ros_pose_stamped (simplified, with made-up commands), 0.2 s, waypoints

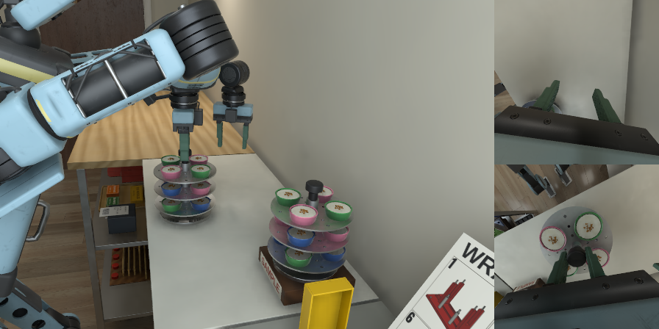R 415 -16 171, 1 1 -100, 37 93 1, 32. L 599 98 140, 0 -1 -100, 82 -57 0, 63. Camera 139 -879 507, 43 82 -37, 89 -45 5
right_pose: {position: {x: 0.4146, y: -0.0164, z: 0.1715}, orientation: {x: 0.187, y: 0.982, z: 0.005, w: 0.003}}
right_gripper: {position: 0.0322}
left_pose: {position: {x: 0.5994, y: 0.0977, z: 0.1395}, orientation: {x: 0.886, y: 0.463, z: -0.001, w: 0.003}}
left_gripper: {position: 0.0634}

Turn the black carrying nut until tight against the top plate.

right_gripper: {position: 0.0223}
left_pose: {position: {x: 0.6000, y: 0.0978, z: 0.1393}, orientation: {x: 0.886, y: 0.463, z: -0.001, w: 0.003}}
